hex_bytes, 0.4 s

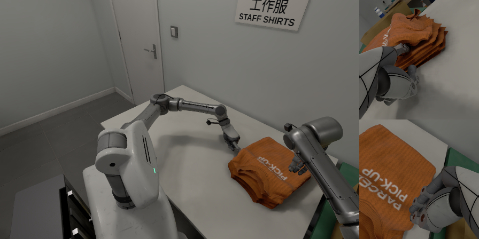R 441 594 419, -29 94 -17, 80 34 49, 0, tips 17 43 134, 25 54 135, 6 54 134, -11 55 131. L 278 780 687, 7 99 -12, -54 14 83, 0, tips 27 -86 102, 29 -155 104, 6 -43 72, -11 -40 63. Base. Camera 792, -1 63 78, 100 2 0

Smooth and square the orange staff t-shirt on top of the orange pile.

800800800800800800FFF8008008008008008008008008008008008007FC80481F7F17F1803FFF800800800800800800800800800800800800800800800
